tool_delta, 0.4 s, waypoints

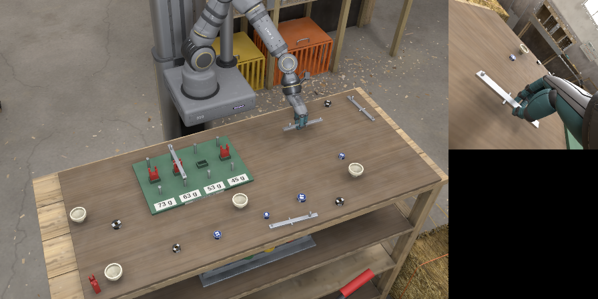R 251 1102 1195, 0 100 0, 33 0 -94, 7, tips 12 26 105, 21 45 105, 5 46 105. Base. Camera 1160, 0 72 70, 100 1 0

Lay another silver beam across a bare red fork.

R403544437501501539493t503523492i497491496m500492496 B500500500
